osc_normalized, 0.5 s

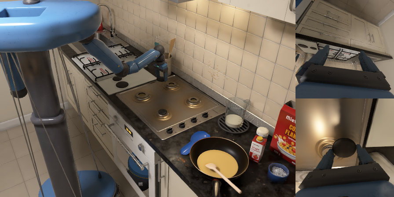R 428 -657 63, 9 -10 -99, 78 63 0, 71. L 464 224 198, 45 -42 -79, 73 68 5, 94. Base. Camera -1376 -499 1066, 84 -2 -55, -4 -100 -2

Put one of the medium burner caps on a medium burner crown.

[-0.145, -0.407, -0.068, -0.013, 0.002, -0.180, -0.31, 0.000, 0.000, 0.000, 0.000, 0.000, 0.000, -1.00, 0.000, 0.000, 0.000]
